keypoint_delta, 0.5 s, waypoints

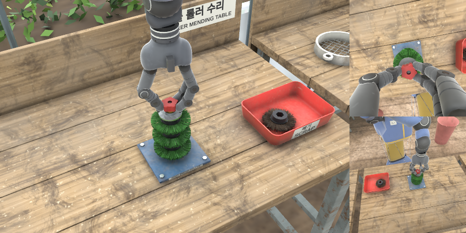R -35 563 678, -1 100 1, 97 0 23, 22, tips 0 -23 176, 15 21 177, -15 22 177. Base. Camera 746, -3 67 74, 100 4 0

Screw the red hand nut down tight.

R500499502522501528480500472t500520492i500488496m500484495 B500500500
